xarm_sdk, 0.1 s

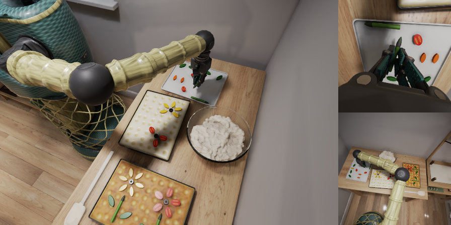R 806 -6 70, 1 0 -100, -89 45 0, 11. Camera 836 -698 802, -15 54 -83, 98 22 -4
arm.set_servo_cartesian([806.0, -5.7, 69.9, -179.7, 0.4, -116.6])
arm.set_gripper_position(84)

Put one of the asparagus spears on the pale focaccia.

arm.set_servo_cartesian([779.3, -27.0, 75.8, -179.8, 0.3, -102.7])
arm.set_gripper_position(68)
